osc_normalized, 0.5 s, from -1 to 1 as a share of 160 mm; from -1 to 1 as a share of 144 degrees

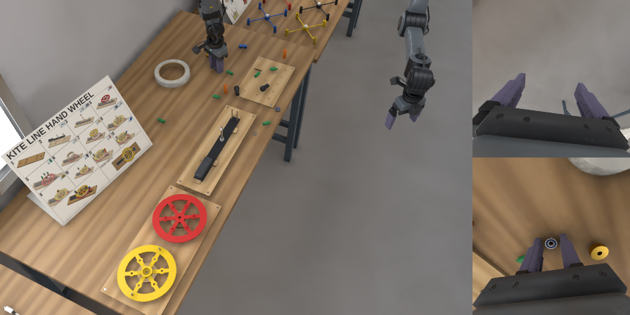R -93 -545 813, 0 0 -100, -93 -38 0, 34. L 463 -18 860, 0 0 -100, 0 100 0, 94. Base. Camera 1255 -945 2097, -55 20 -81, 34 94 0

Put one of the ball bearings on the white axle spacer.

[0.036, -0.012, 0.100, 0.000, 0.000, 0.000, 1.00, 0.000, 0.000, 0.000, 0.000, 0.000, 0.000, -1.00, 0.000, 0.000, 0.000]
